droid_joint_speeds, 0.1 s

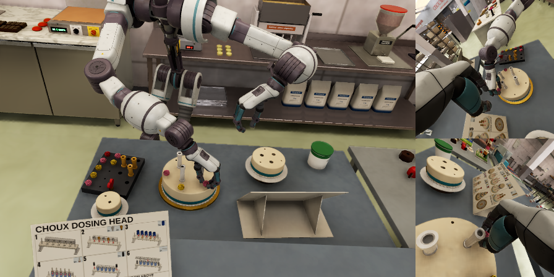R joints 87 -12 -92 63 78 -47 -17, 584 454 115, -1 0 -100, 1 100 0, 15, tips 22 40 152, 30 75 154, 5 76 154. L joints -16 72 50 111 103 -76 -38, 491 561 374, 0 0 -100, -71 71 0, 28, tips 21 -34 153, 30 -82 155, 6 -82 155. Torso joints 495. Base. Camera 1443 704 1021, -76 -23 -61, -35 93 8

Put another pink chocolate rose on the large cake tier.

[-0.05, -0.01, -0.01, -0.05, -0.01, 0.03, -0.04, 1.00, 0.000, 0.000, 0.000, 0.000, 0.000, 0.000, 0.000, 0.000, 0.000, 0.00, 0.00, 0.00, 0.00, 0.00, 0.00, 0.00, 0.76, 0.000, 0.000, 0.000, 0.000, 0.000, 0.000, 0.000, 0.000, 0.000, 0.000, 0.000, 0.000, 0.00]
